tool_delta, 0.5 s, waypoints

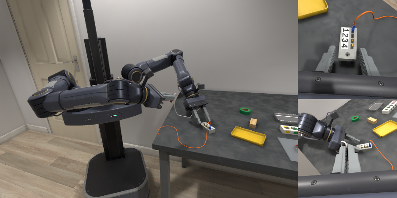R 74 244 604, 82 32 48, 43 22 -88, 3. L 241 412 687, 26 69 -67, -93 -1 -36, 44. Camera 445, -2 38 93, 100 6 0

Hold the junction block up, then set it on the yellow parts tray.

R500499500500499499497 L501500522500499500500
